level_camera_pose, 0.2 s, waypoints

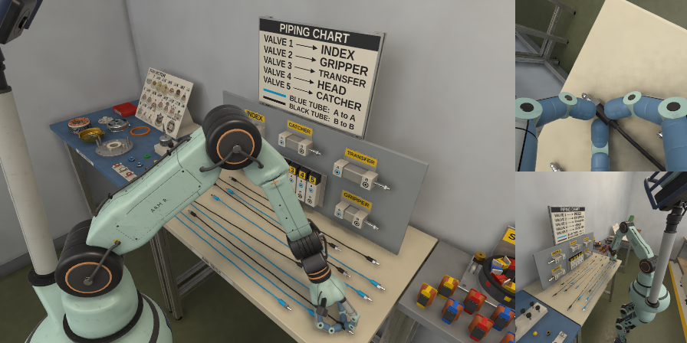R 224 792 480, 42 81 -40, -58 58 57, 11, tips 0 -14 133, 12 5 133, -12 6 133. Base. Camera 799, 0 55 84, 100 0 0
R556698370542581460442558557011t500500500i500500500m500500500 B500500500

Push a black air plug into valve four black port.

R556699370542581460442558557000t500502498i496500497m504499497
